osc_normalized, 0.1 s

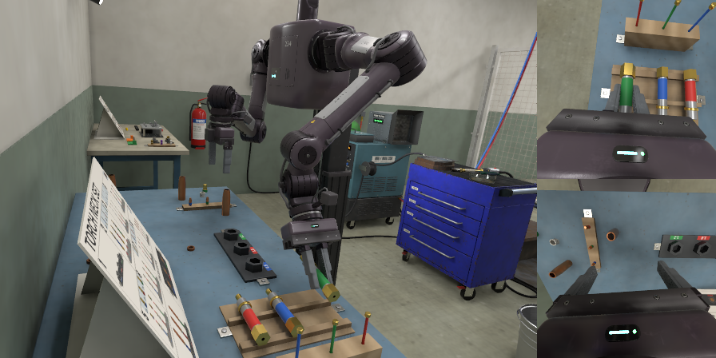R 370 61 183, 0 0 -100, 0 100 0, 110. L 363 594 70, 7 60 -79, 99 -11 0, 20. Base. Camera 785 1077 434, -49 -83 -25, -87 49 8

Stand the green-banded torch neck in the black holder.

[0.000, 0.000, 0.000, 0.000, 0.000, 0.000, -1.00, 0.014, -0.160, 0.042, -0.159, 0.010, 0.000, 0.99, 0.000, 0.000, 0.000]
